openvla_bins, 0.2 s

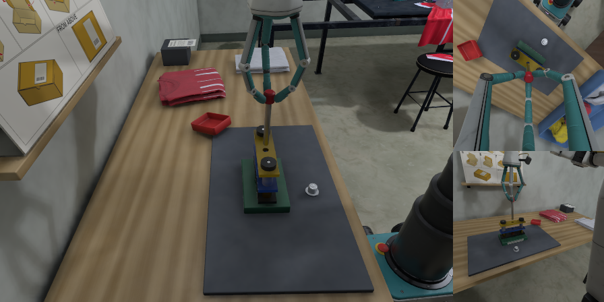R 79 -104 559, 4 77 64, 9 63 -77, 17, tips 0 -15 198, 13 8 199, -13 8 199. Camera 542, -4 -77 -64

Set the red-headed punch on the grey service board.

149 135 106 128 128 128 3 128 128 128 128 128 128 128 128 128
